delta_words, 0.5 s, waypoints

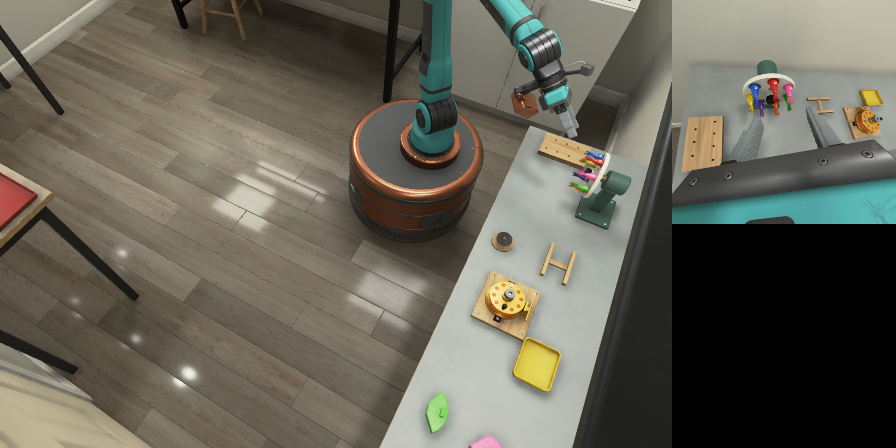R 597 898 837, 47 65 -60, -45 -40 -80, 60. Base. Camera 1952, -3 85 52, 100 3 0

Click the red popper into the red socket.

R left 5 up 3 away 2 cw 1
